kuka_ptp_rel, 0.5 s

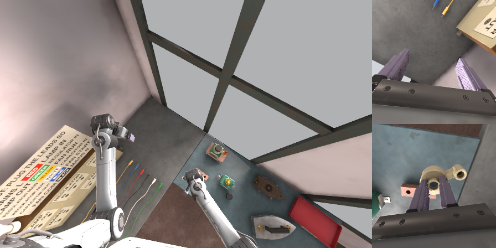R joints -6 -3 -38 62 12 -58 36, 252 -22 74, 0 0 -100, 14 99 0, 24. L joints -4 -1 19 104 2 -100 -21, 385 373 315, 0 0 -100, 0 100 0, 94. Torso joints 771. Base. Camera 215 9 1098, 36 6 -93, 16 -99 0

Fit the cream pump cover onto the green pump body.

R: PTP_REL {A1 -2.14, A2 12.46, A3 -0.40, A4 16.15, A5 -17.35, A6 -6.95, A7 -17.23}
R: GRIP(0.0)
L: PTP_REL {A1 0.01, A2 0.03, A3 0.06, A4 0.01, A5 -0.01, A6 -0.02, A7 -0.05}
